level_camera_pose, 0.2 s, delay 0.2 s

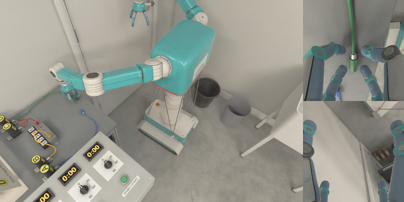R -56 708 1172, 0 100 0, -56 0 -83, 126, tips 0 -73 123, 72 0 123, 0 72 123, -72 0 123. L -460 961 702, 11 99 -9, -13 10 99, 34, tips 0 24 123, 24 0 123, 0 -24 123, -24 0 123. Base. Camera 982, 3 82 58, 100 -4 0
R486677543500600500444500417126t500500500i500500500m500500500r500500500 L385740425511599491487510599034t500500500i500500500m500500500r500500500 B500500500

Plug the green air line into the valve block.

L385743425510599492488509599034
